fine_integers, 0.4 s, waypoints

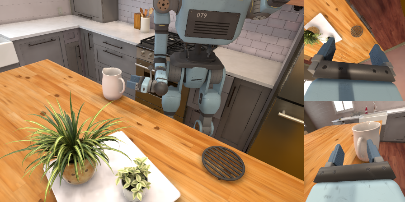R 332 -441 150, -22 -97 9, -98 22 0, 62. L 501 -97 644, 0 0 -100, 0 100 0, 94. Camera 1304 -378 684, -83 5 -56, 1 100 7
33240,-44076,15039,9882,-12347,10833,6207,50144,-9704,64359,-5,-31409,9,9400

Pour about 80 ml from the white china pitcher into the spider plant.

33152,-44611,14409,9217,-12582,10182,4082,50135,-9700,64374,-7,-31407,5,9400
